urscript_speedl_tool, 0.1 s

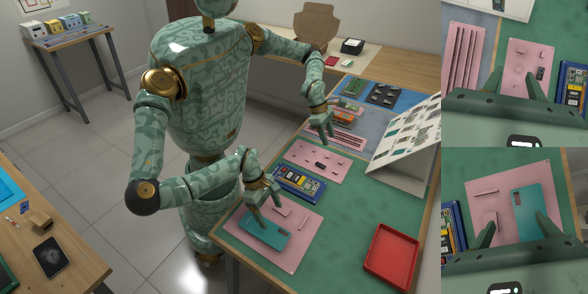R 127 703 451, 38 88 -29, -61 0 -79, 84. L 398 672 768, 38 86 -33, -64 -1 -76, 50. Base. Camera 752, -3 67 74, 100 4 0

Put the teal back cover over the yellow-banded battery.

speedl(in_tool([-0.005, 0.093, 0.025, 0.00, 0.00, 0.00]), a=5) # right
rq_move(59) # right
speedl(in_tool([0.000, 0.000, 0.000, 0.00, 0.00, 0.00]), a=5) # left
rq_move(140) # left
set_base([0.000, 0.000, 0.00])
